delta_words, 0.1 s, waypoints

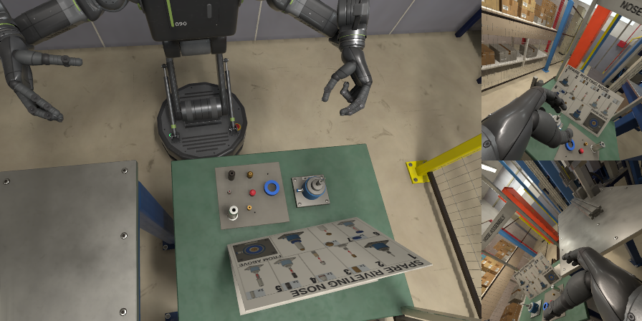R -315 525 345, 95 24 -19, -23 13 -97, 96, tips 15 -12 123, 21 106 124, 4 106 125, -13 107 122, -28 104 102. L 280 607 383, -56 50 -66, -79 -7 61, 39, tips 15 -19 124, 24 -71 126, 6 -74 125, -10 -40 66, -21 -39 60. Base. Camera 911, 7 93 35, 100 -7 0

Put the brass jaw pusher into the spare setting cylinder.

R right 0 L left 38 down 46 near 39 tipaway 6 cw 5 tipright 12 close 12t500494500i500505500m500508500r499500501l500500501 B500500500
